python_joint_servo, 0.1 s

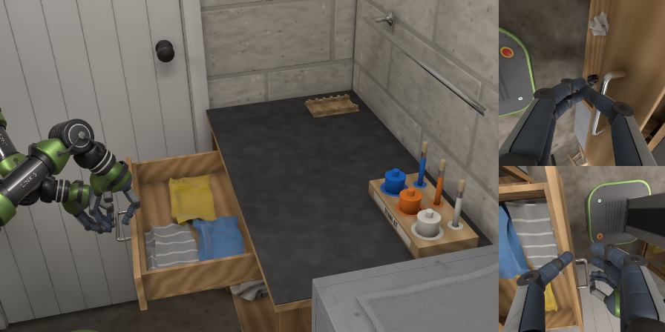R joints -45 -16 119 -25 -77 -135, 330 -30 842, -7 0 -100, -100 1 7, 26, tips 0 -22 146, 12 21 147, -12 21 146. L joints -64 -36 94 -86 -58 -65, 293 143 708, 51 0 -86, 86 -1 51, 0, tips 0 6 145, 12 -3 146, -12 -3 146. Torso joints 658. Base. Camera 428 -1163 1649, 17 83 -53, 97 -22 -5
right.servo_j([-0.778, -0.284, 2.082, -0.444, -1.346, -2.356])
right.gripper.move(0.026)
right.move_thumb(0.000, -0.022, 0.146)
right.move_index(0.012, 0.021, 0.147)
right.move_middle(-0.012, 0.021, 0.146)
left.servo_j([-1.115, -0.621, 1.649, -1.495, -1.011, -1.129])
left.gripper.move(0.000)
left.move_thumb(0.000, 0.006, 0.145)
left.move_index(0.012, -0.003, 0.146)
left.move_middle(-0.012, -0.003, 0.146)
torso.move(0.658)
base.move(0.000, 0.000, 0.000)

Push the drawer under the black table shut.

right.gripper.move(0.025)
right.move_middle(-0.012, 0.022, 0.146)
left.servo_j([-1.030, -0.609, 1.640, -1.536, -0.943, -1.136])
left.move_thumb(0.000, 0.004, 0.144)
left.move_index(0.012, -0.001, 0.146)
left.move_middle(-0.012, -0.001, 0.146)
